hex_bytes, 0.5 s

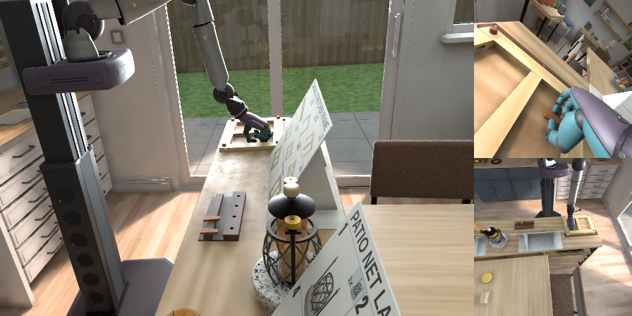R 41 556 1312, 0 100 0, 100 0 -7, 4, tips 18 32 106, 19 59 108, 6 44 65, -10 41 58, -21 40 53. Base. Camera 552, -3 42 91, 100 7 0

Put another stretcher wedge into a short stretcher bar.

7F67FF778800800800FFF800800800800800800800800800800800800800800800800800800
